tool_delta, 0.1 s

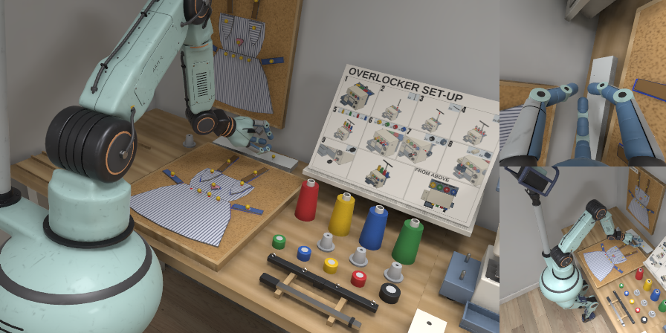R 108 598 1229, 77 44 46, -42 89 -15, 18, tips 0 -17 146, 15 9 147, -14 9 146. Base. Camera 668, 5 49 87, 100 -9 0

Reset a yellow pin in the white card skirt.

R500499502493501516500t500499500i500500500m500500500 B500500500
